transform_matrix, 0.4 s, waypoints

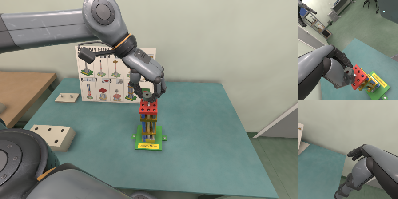R 504 -258 430, -5 26 -97, 99 17 0, 96, tips 17 -13 122, 29 106 123, 6 107 125, -18 107 121. L 371 135 287, 0 0 -100, -12 99 0, 19, tips 17 -26 124, 25 -61 124, 6 -63 125, -13 -42 57. Base. Head 22 47. Camera 125 29 563, 63 26 -74, 38 -93 0
right matrix: -0.161 0.986 -0.046 0.504 0.952 0.167 0.256 -0.258 0.260 -0.002 -0.965 0.430; gripper: 0.096; thumb: 0.017 -0.013 0.122; index: 0.029 0.106 0.123; middle: 0.006 0.107 0.125; ring: -0.018 0.107 0.121
left matrix: -0.993 -0.122 -0.005 0.371 -0.122 0.993 0.002 0.135 0.004 0.003 -1.000 0.287; gripper: 0.019; thumb: 0.017 -0.026 0.124; index: 0.025 -0.061 0.124; middle: 0.006 -0.063 0.125; ring: -0.013 -0.042 0.057
base: 0.000 0.000 0.000
head: 0.387 0.828

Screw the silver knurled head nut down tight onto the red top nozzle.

right matrix: -0.161 0.986 -0.046 0.503 0.952 0.168 0.256 -0.257 0.260 -0.002 -0.965 0.430
left matrix: -0.990 -0.139 0.007 0.374 -0.139 0.990 -0.002 0.134 -0.006 -0.003 -1.000 0.280; gripper: 0.004; thumb: 0.018 -0.042 0.120; index: 0.025 -0.055 0.123; middle: 0.006 -0.054 0.121
head: 0.385 0.828
